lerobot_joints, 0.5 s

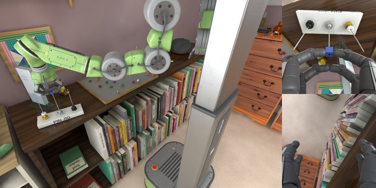R joints 62 -29 78 61 124 143 37, 252 -524 86, 0 -1 -100, 91 41 0, 126, tips 18 -74 147, 18 74 147, -18 74 147, -18 -74 147. L joints 51 4 67 42 67 -129 -103, 473 546 157, 36 -9 -93, 25 97 0, 10, tips 18 13 130, 18 -13 130, -18 -6 130, -18 6 130. Torso joints 779. Base. Camera -303 665 549, 61 -57 -55, -69 -72 -3
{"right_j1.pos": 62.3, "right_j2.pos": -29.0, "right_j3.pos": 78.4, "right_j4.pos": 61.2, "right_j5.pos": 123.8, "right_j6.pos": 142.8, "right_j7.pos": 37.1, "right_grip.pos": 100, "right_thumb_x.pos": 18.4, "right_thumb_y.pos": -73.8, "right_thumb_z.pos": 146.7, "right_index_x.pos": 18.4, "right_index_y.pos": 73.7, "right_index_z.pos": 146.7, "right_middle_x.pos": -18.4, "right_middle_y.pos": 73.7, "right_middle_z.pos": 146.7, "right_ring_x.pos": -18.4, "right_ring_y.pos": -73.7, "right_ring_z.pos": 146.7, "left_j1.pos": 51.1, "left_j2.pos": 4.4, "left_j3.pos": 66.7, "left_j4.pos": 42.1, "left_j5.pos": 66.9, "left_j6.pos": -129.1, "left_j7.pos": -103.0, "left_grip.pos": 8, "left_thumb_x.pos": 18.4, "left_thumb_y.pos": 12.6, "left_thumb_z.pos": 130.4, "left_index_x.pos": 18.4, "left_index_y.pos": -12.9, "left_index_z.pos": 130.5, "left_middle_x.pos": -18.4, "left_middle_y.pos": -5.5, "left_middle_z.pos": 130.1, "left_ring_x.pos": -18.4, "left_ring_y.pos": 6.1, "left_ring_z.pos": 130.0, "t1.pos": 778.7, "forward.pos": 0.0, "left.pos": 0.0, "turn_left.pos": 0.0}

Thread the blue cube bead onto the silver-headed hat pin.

{"right_j1.pos": 62.3, "right_j2.pos": -29.0, "right_j3.pos": 78.3, "right_j4.pos": 61.2, "right_j5.pos": 123.8, "right_j6.pos": 142.8, "right_j7.pos": 37.1, "right_grip.pos": 100, "right_thumb_x.pos": 18.4, "right_thumb_y.pos": -73.8, "right_thumb_z.pos": 146.7, "right_index_x.pos": 18.4, "right_index_y.pos": 73.6, "right_index_z.pos": 146.7, "right_middle_x.pos": -18.4, "right_middle_y.pos": 73.6, "right_middle_z.pos": 146.7, "right_ring_x.pos": -18.4, "right_ring_y.pos": -73.6, "right_ring_z.pos": 146.7, "left_j1.pos": 54.6, "left_j2.pos": 0.0, "left_j3.pos": 58.3, "left_j4.pos": 48.5, "left_j5.pos": 67.0, "left_j6.pos": -115.3, "left_j7.pos": -115.8, "left_grip.pos": 0, "left_thumb_x.pos": 18.4, "left_thumb_y.pos": 8.4, "left_thumb_z.pos": 128.4, "left_index_x.pos": 18.4, "left_index_y.pos": -5.8, "left_index_z.pos": 127.2, "left_middle_x.pos": -18.4, "left_middle_y.pos": 1.2, "left_middle_z.pos": 126.5, "left_ring_x.pos": -18.4, "left_ring_y.pos": -0.7, "left_ring_z.pos": 126.4, "t1.pos": 778.7, "forward.pos": 0.0, "left.pos": 0.0, "turn_left.pos": 0.0}
